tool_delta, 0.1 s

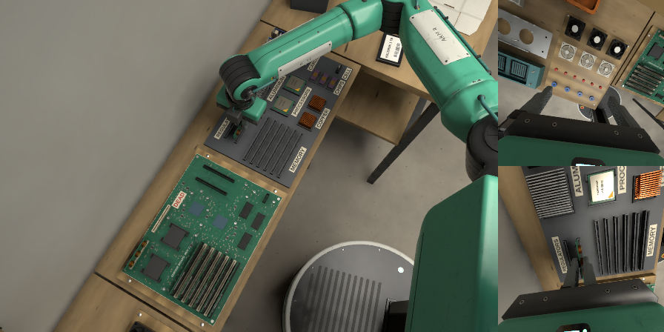R -21 940 468, 0 100 0, 88 0 -48, 10. L -172 757 -196, 0 100 0, 27 0 96, 110. Base. Camera 981, 0 94 35, 100 0 0

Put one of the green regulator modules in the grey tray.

R500501505500500500490 L500500500500500500500 B500500500
